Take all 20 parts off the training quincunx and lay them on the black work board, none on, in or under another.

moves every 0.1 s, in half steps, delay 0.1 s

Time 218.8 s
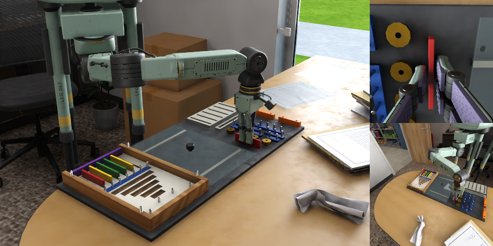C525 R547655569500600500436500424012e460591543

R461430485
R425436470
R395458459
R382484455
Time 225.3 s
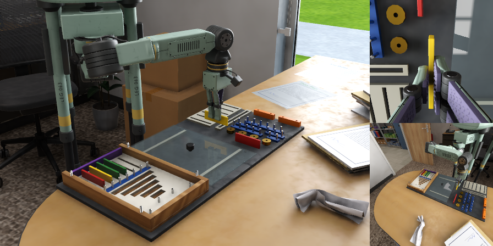C525 R525643585499600500435499424005e444582540

R505562501
R499542498
R499520498
hold
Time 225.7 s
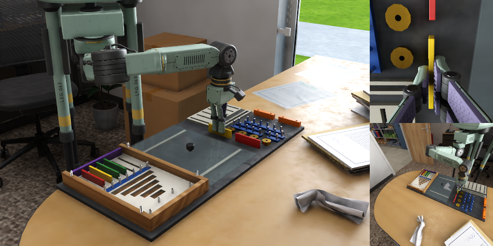C525 R526655586500600500435500424005e449588540

hold
R499502498500500500514
R499502498500500500506
hold
hold
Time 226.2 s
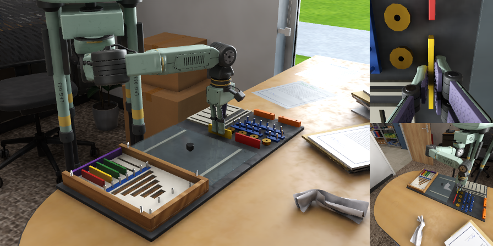C525 R526655586500600500435500424010e449588540

R500486500
R499458498
R483438487
R455430466
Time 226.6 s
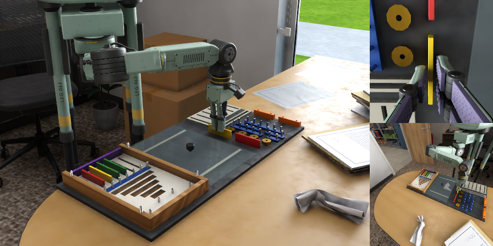C525 R526651586500600500435500424012e448586540

R426442444
R407472431e384504484
R399492422e373518488
R396500419e372522498
